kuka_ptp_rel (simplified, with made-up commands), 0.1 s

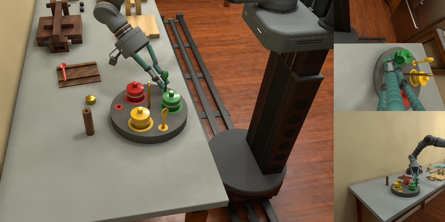R joints 3 -7 66 77 7 91 97, 501 174 948, -54 51 -67, -40 55 73, 11. Torso joints 850. Base. Camera 677 1046 1647, -16 -72 -68, -98 19 3

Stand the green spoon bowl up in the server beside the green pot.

GRIP(21.5)
